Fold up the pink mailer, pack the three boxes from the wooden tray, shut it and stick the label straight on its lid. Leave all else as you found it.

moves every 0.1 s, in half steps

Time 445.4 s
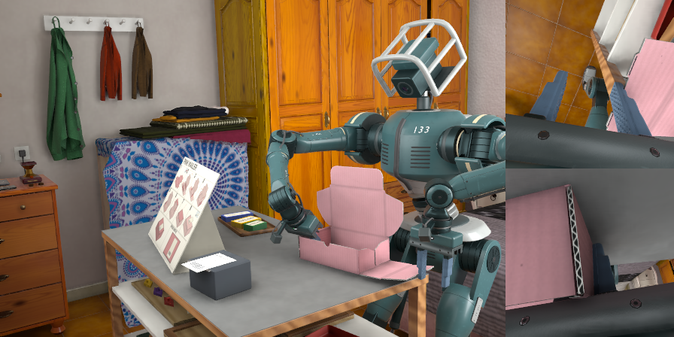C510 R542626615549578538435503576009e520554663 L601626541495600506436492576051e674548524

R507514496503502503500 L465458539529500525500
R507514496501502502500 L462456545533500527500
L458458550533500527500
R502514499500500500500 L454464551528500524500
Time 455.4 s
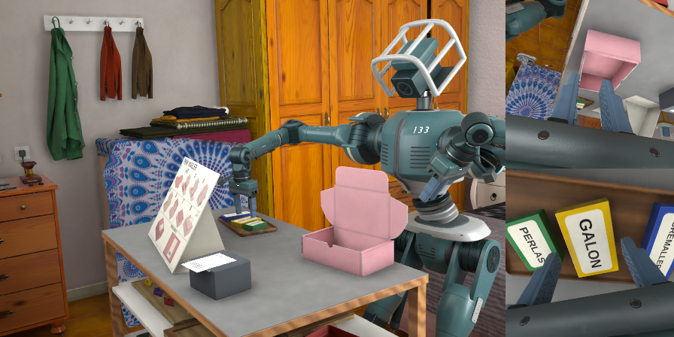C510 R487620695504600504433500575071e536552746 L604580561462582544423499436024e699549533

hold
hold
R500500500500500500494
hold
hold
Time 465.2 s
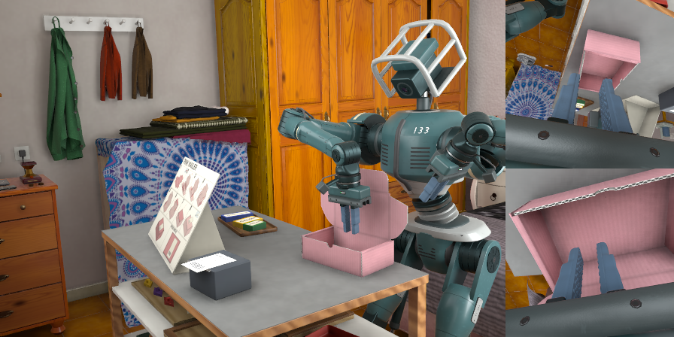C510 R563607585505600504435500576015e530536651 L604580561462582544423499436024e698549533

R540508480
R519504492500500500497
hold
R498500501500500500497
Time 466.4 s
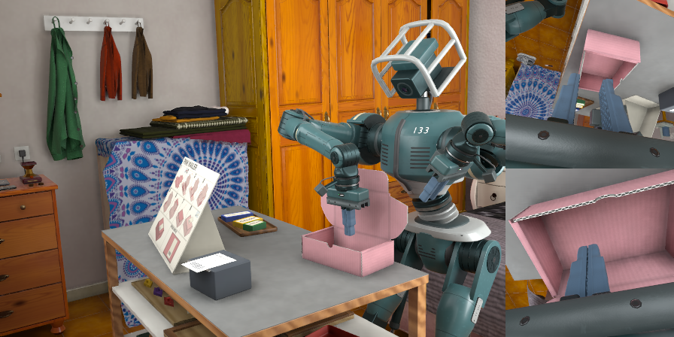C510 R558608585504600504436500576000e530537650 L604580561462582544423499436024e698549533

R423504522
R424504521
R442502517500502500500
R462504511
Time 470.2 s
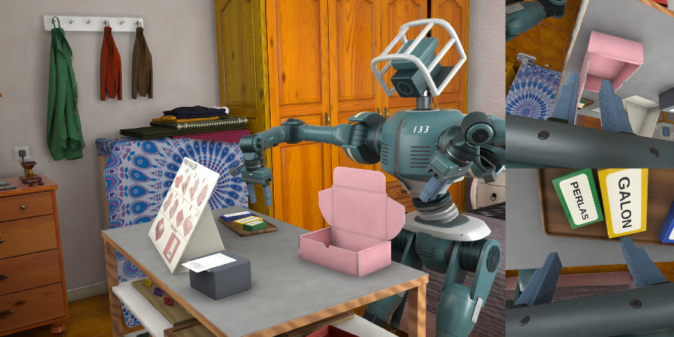C510 R500609690512599510434500575070e535551745 L604580561462582544423499436024e699549533

R461550572
R469554544
R478544526
R489526515
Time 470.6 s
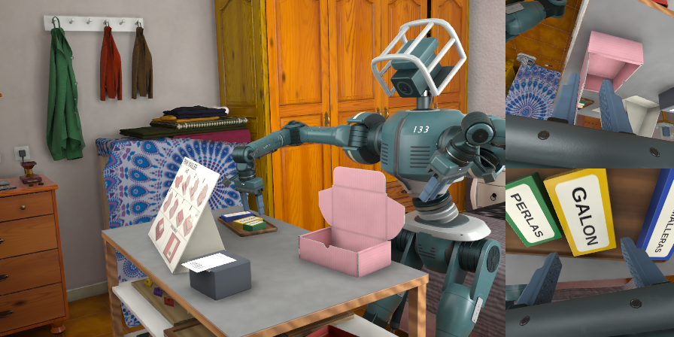C510 R494619699512599511434500575070e538554748 L604580561462582544423499436024e699549533

R495510504500500500500
hold
hold
R500502500500500500497
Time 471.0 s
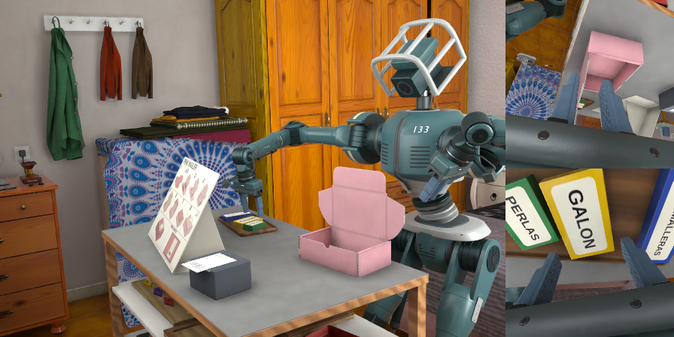C510 R494620699513599511434500575070e537554747 L604580561462582544423499436024e699549533

R500512500
R499524498
R499528498500498500497
R500526500
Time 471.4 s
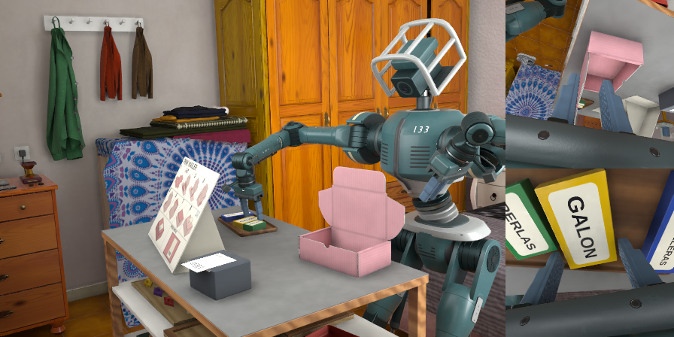C510 R494625699513599512433500574064e537554747 L604580561462582544423499436024e699549533

R500516500501500502497
hold
R500500500500500500497
hold
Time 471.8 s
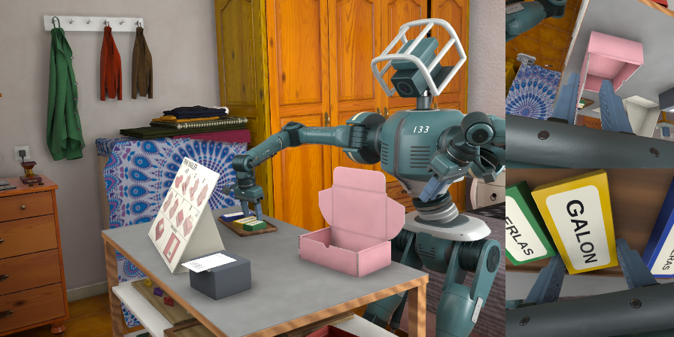C510 R493626699512599512433499574058e536554746 L604580561462582544423499436024e699549533

R500500500500500500497
hold
hold
R500484500
R503462497
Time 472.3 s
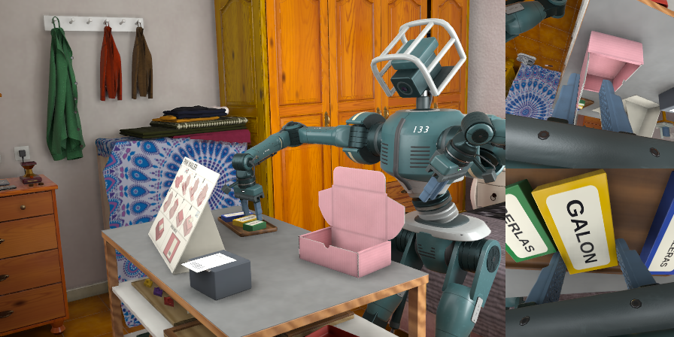C510 R493624699512599512433499574057e537554747 L604580561462582544423499436024e699549533

R512434483
R522416464
R532430432
R536456403
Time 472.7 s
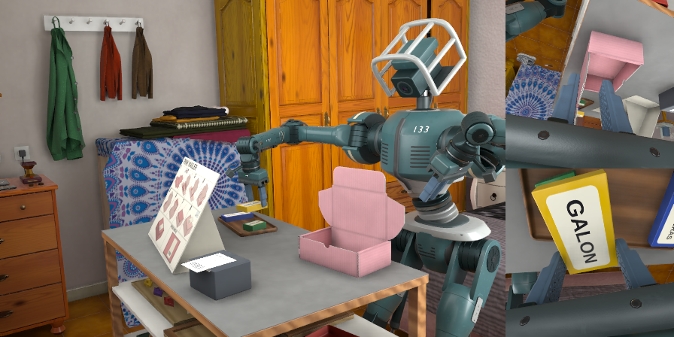C510 R499609688512599512433499574057e535552745 L604580561462582544423499436024e699549533

R535478385
R536490380499502498500e448472424
R536494380e450470414
R533492380
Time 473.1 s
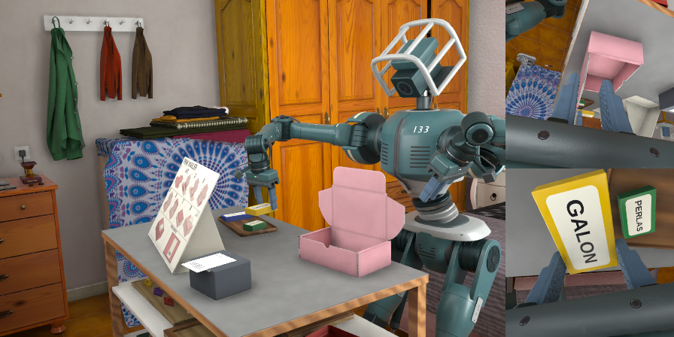C510 R507606662512599512434499575057e524547729 L604580561462582544423499436024e698549533

R534494378498502501500
R536494380
R541492383
R549494387499502498500e483486395
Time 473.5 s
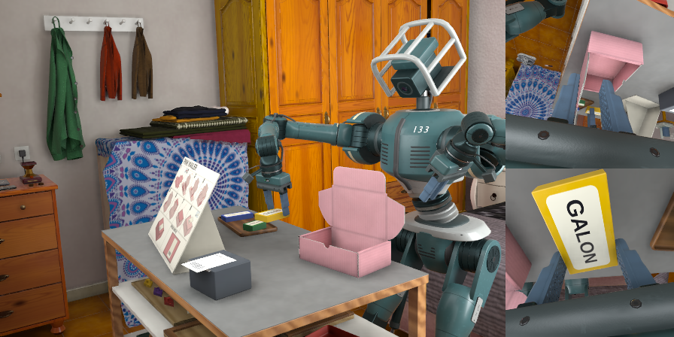C510 R516604635512599511434499576057e517544706 L604580561462582544423499436024e698549533

R561498392e491488398
R572502399e498494400
R577502402e507492401
R579502404498502501500e514494398
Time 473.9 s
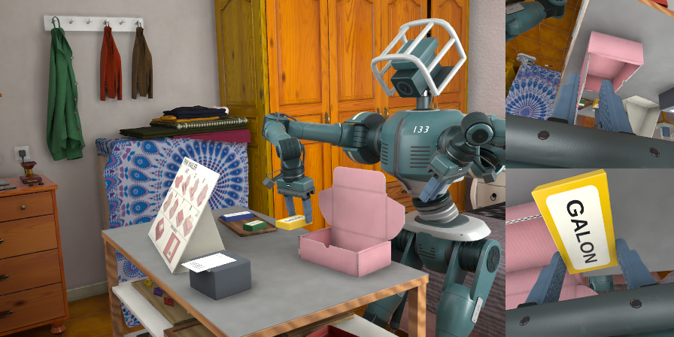C510 R532605613512599511435500576057e516541683 L604580561462582544423499436024e699549533

R580502405
R580502405500502500500
R580504411
R584504420
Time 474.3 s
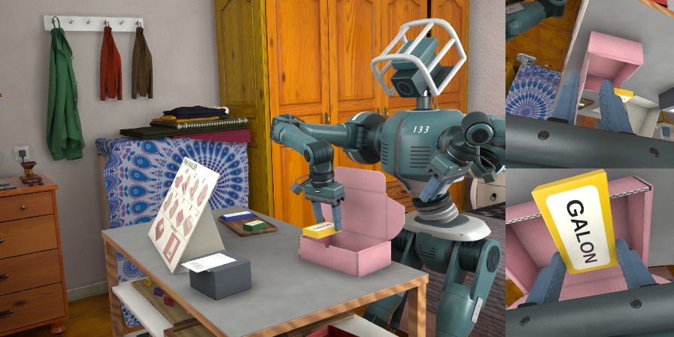C510 R550605592512599511436499577057e523542661 L604580561462582544423499436024e698549533

R589508445
R587510467
R568508482497502500500
R545506491
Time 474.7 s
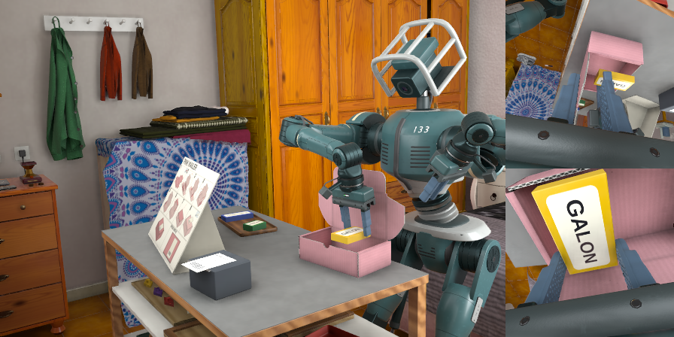C510 R567607585512599511437500577057e530543648 L604580561462582544423499436024e698549533

R523504497
hold
hold
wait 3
R498500501
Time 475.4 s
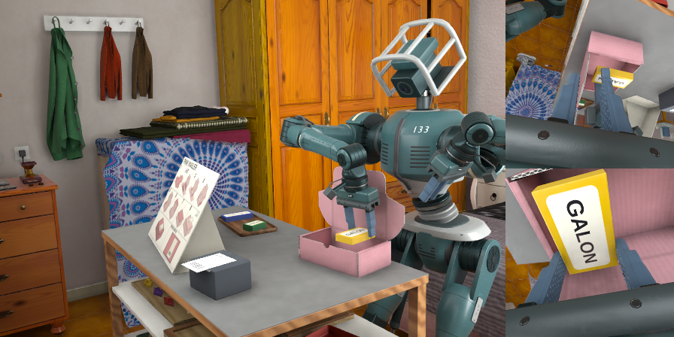C510 R569608585513599510437500578057e530543647 L604580561462582544423499436024e699549533

hold
hold
hold
R501512502
R504528505
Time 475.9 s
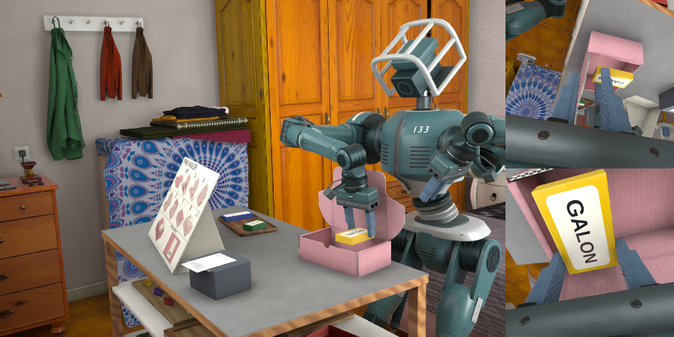C510 R569609585513599510437500577057e530543647 L604580561462582544423499436024e699549533

R503548503
R500562500
R500564500
R500556500
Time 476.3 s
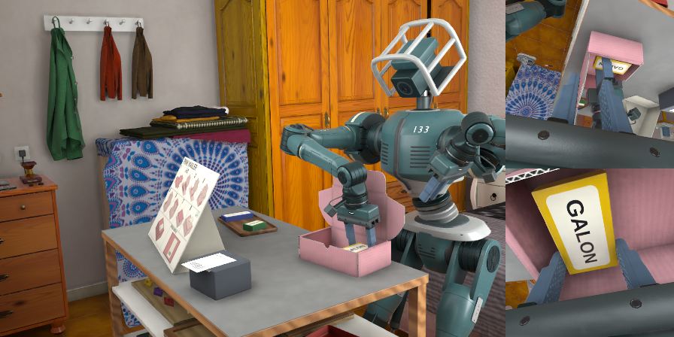C510 R569621586513599510437500577057e530550646 L604580561462582544423499436024e699549533

R500538500
R500522500
R500510500
hold
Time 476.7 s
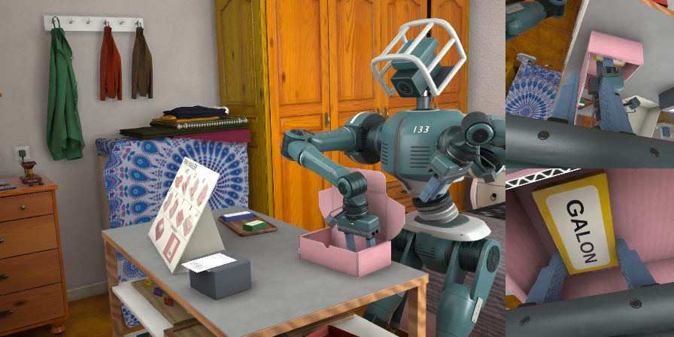C510 R569627586513599510437500577057e530553645 L604580561462582544423499436024e699549533

hold
R500502500500500500507
hold
R500502500
hold
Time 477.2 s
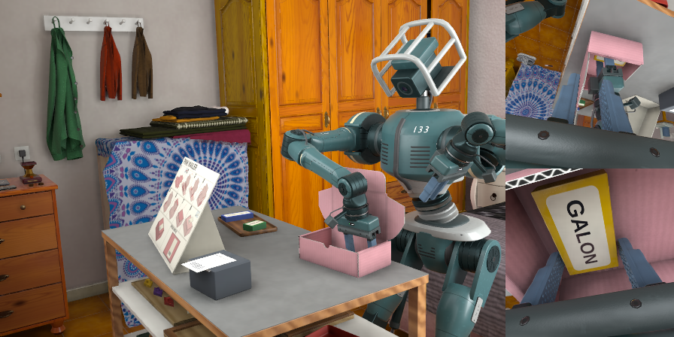C510 R569627586513599510437500577064e531553645 L604580561462582544423499436024e699549533

R497492500
R494476499
R486450496
R473424486
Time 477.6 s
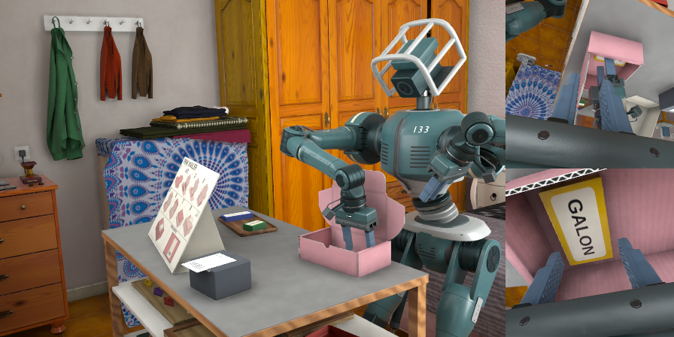C510 R566619585513599510437500577064e530550646 L604580561462582544423499436024e699549533

R454414489
R433416501502502499500
R420438532502504499500
R418472570500504500500
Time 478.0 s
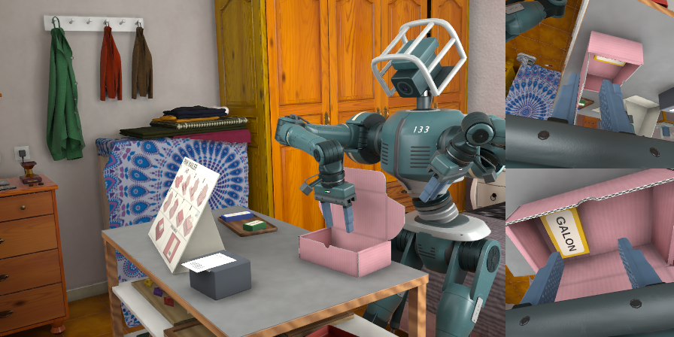C510 R552604589513599510438500579064e527542653 L604580561462582544423499436024e699549533

R417496594500506500500e453488604
R416502603500506500500
R416502603500506500500
R416502603500506500500
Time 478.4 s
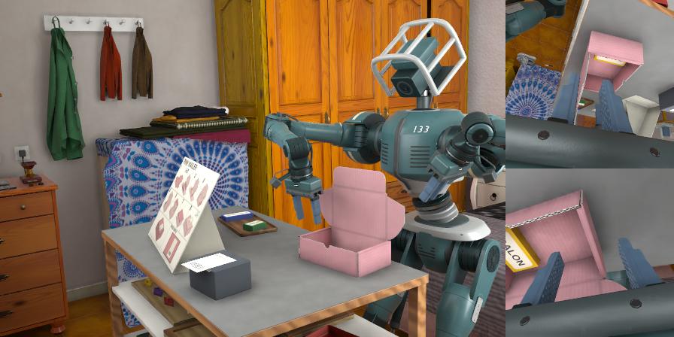C510 R533604611514599509442501582064e517541678 L604580561462582544423499436024e699549533

R416502603503506500500
R418502602503504500500
R423504605500504500500
R431504611500506500500e513504604
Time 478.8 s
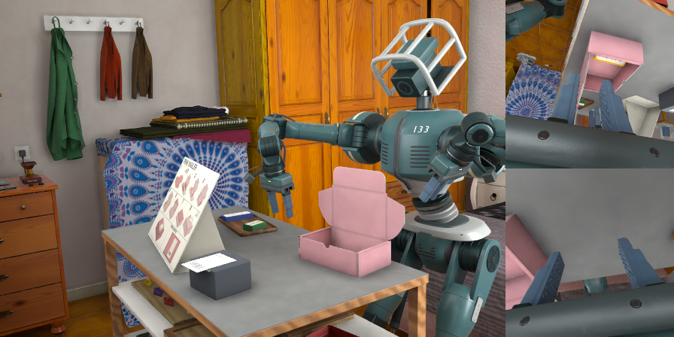C510 R515604635514599508445501584064e516543701 L604580561462582544423499436024e699549533

R439504618501506502500
R448504619501506502500
R449506620502506499500
R447506621502506499500
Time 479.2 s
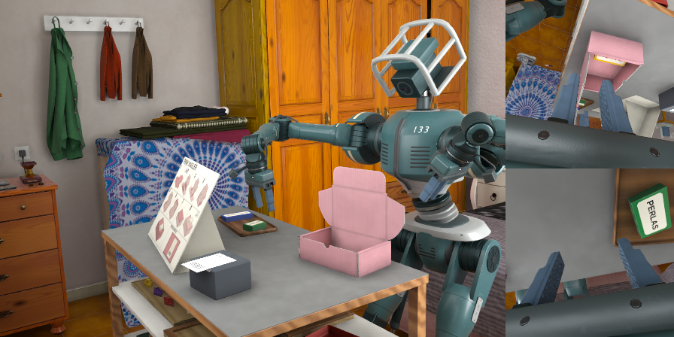C510 R503605661515599508449501586064e522546724 L604580561462582544423499436024e699549533

R449506620501506502500
R449506620501506502500
R449504620500506500500
R449506623500506500500
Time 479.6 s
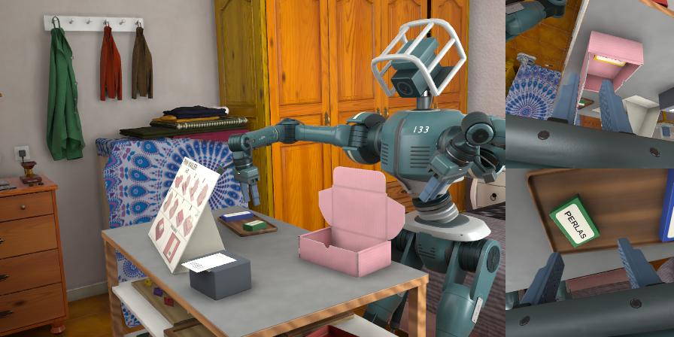C510 R492607688515599507454501589064e531551740 L604580561462582544423499436024e699549533

R449508620503506500500
R451510616503504500500
R455526597501504502500
R462550570
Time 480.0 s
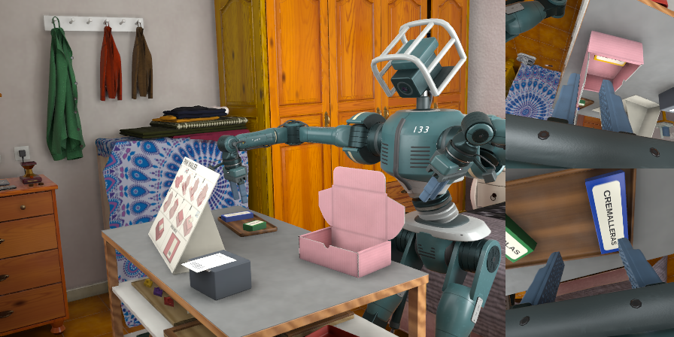C510 R481611712515599507457500590064e537554747 L604580561462582544423499436024e699549533

R470558545
R481546524
R490528510
R495512504
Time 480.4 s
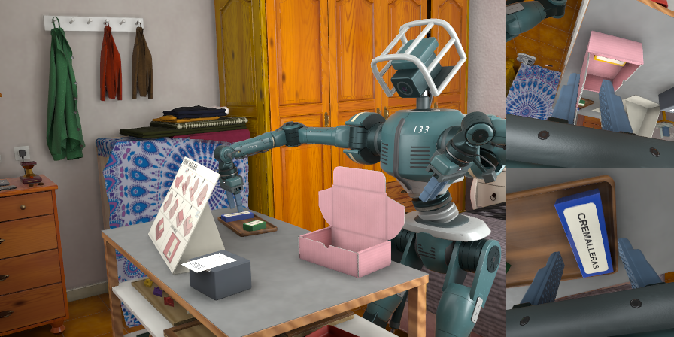C510 R478620717515599508457500590064e536555746 L604580561462582544423499436024e699549533

hold
hold
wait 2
R500510500500500500497
R502522499500500500496e497496497
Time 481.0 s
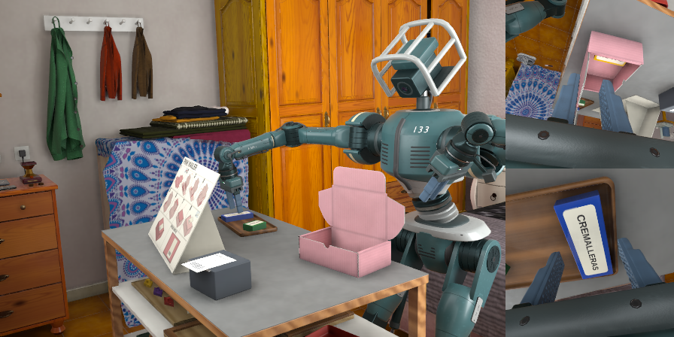C510 R478621717515599508457500590062e536555746 L604580561462582544423499436024e699549533

R502526499e497498497
R500524500500500500497e497500497
R501516502e499502498
R500504500500500500497e500500500
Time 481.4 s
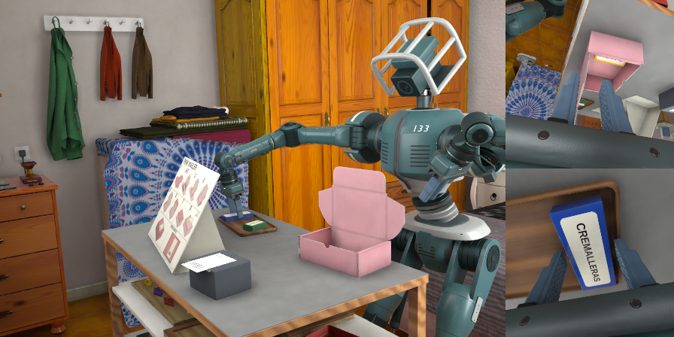C510 R478626717515599508457499590057e535555745 L604580561462582544423499436024e699548533

Re501500502
R500502500500500500497
hold
R502502499499500498497
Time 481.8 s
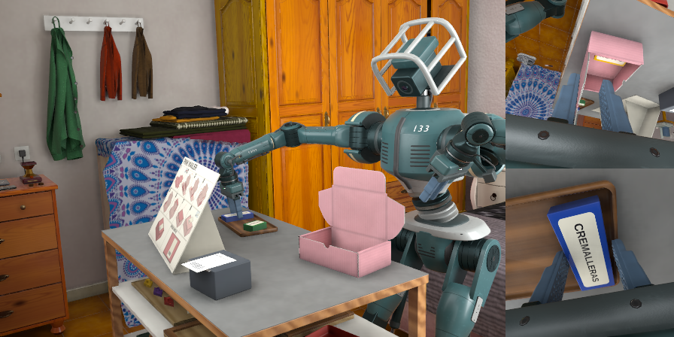C510 R478626717515599508457499590051e535555745 L604580561462582544423499436024e699548533

hold
R500500500500500500497
hold
R500502500500500500497
hold
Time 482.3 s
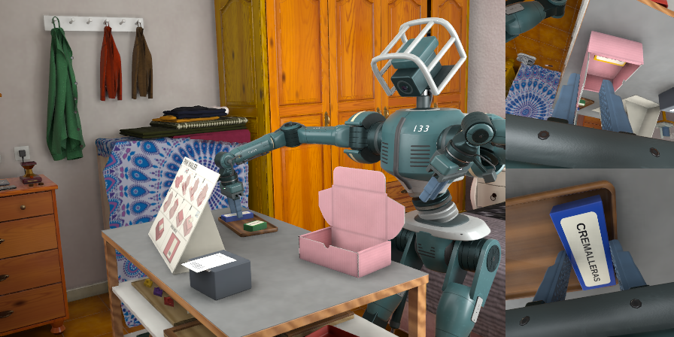C510 R478626717515599508457499590045e535555745 L604580561462582544423499436024e699548533

hold
R500484500
R502460496
R512430480
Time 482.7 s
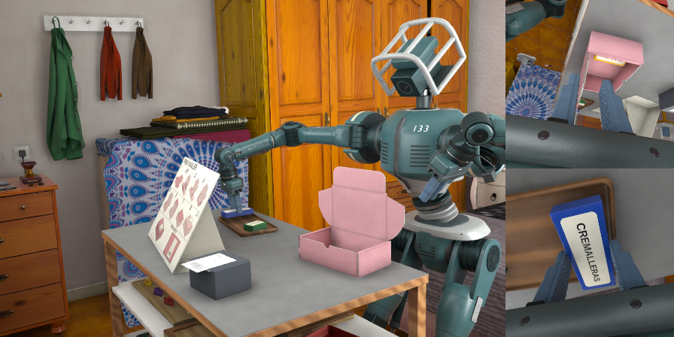C510 R479620716515599508457499590045e536554746 L604580561462582544423499436024e699548533

R528414459
R541434427500498500500
R547464399500494500500
R549484384499492498500e473484470 Le498500501
